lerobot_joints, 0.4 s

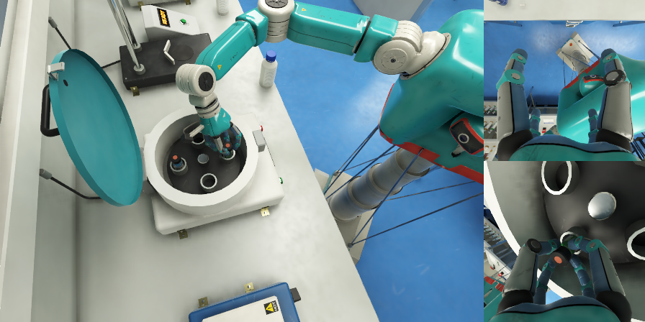R joints 6 87 -6 82 -66 85 -37, 374 -559 164, 12 44 -89, -85 -42 -32, 23, tips 0 -17 123, 16 0 122, 0 20 123, -21 0 123. L joints 131 27 -62 74 -51 110 0, 289 -30 521, 0 0 -100, 0 -100 0, 126, tips 0 73 123, 73 0 123, 0 -73 123, -73 0 123. Torso joints 536. Camera 666 -378 791, -40 -18 -90, -49 87 4
{"right_j1.pos": 6.1, "right_j2.pos": 87.4, "right_j3.pos": -6.0, "right_j4.pos": 81.8, "right_j5.pos": -65.7, "right_j6.pos": 84.9, "right_j7.pos": -37.3, "right_grip.pos": 18, "right_thumb_x.pos": 0.0, "right_thumb_y.pos": -16.6, "right_thumb_z.pos": 122.9, "right_index_x.pos": 16.4, "right_index_y.pos": 0.0, "right_index_z.pos": 122.2, "right_middle_x.pos": 0.0, "right_middle_y.pos": 20.1, "right_middle_z.pos": 122.7, "right_ring_x.pos": -20.7, "right_ring_y.pos": 0.0, "right_ring_z.pos": 122.8, "left_j1.pos": 131.0, "left_j2.pos": 26.5, "left_j3.pos": -61.6, "left_j4.pos": 74.4, "left_j5.pos": -51.0, "left_j6.pos": 110.4, "left_j7.pos": -0.3, "left_grip.pos": 100, "left_thumb_x.pos": 0.0, "left_thumb_y.pos": 72.7, "left_thumb_z.pos": 123.1, "left_index_x.pos": 72.8, "left_index_y.pos": 0.0, "left_index_z.pos": 123.1, "left_middle_x.pos": 0.0, "left_middle_y.pos": -72.8, "left_middle_z.pos": 123.1, "left_ring_x.pos": -72.8, "left_ring_y.pos": 0.0, "left_ring_z.pos": 123.1, "t1.pos": 535.6}

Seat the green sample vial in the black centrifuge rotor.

{"right_j1.pos": 6.5, "right_j2.pos": 87.2, "right_j3.pos": -6.3, "right_j4.pos": 81.7, "right_j5.pos": -65.9, "right_j6.pos": 85.0, "right_j7.pos": -37.2, "right_grip.pos": 23, "right_thumb_x.pos": 0.0, "right_thumb_y.pos": -20.1, "right_thumb_z.pos": 123.1, "right_index_x.pos": 19.5, "right_index_y.pos": 0.0, "right_index_z.pos": 122.3, "right_middle_x.pos": 0.0, "right_middle_y.pos": 23.3, "right_middle_z.pos": 122.8, "right_ring_x.pos": -24.2, "right_ring_y.pos": 0.0, "right_ring_z.pos": 123.0, "left_j1.pos": 131.0, "left_j2.pos": 26.5, "left_j3.pos": -61.6, "left_j4.pos": 74.4, "left_j5.pos": -51.0, "left_j6.pos": 110.4, "left_j7.pos": -0.3, "left_grip.pos": 100, "left_thumb_x.pos": 0.0, "left_thumb_y.pos": 72.7, "left_thumb_z.pos": 123.1, "left_index_x.pos": 72.8, "left_index_y.pos": 0.0, "left_index_z.pos": 123.1, "left_middle_x.pos": 0.0, "left_middle_y.pos": -72.8, "left_middle_z.pos": 123.1, "left_ring_x.pos": -72.8, "left_ring_y.pos": 0.0, "left_ring_z.pos": 123.1, "t1.pos": 535.5}
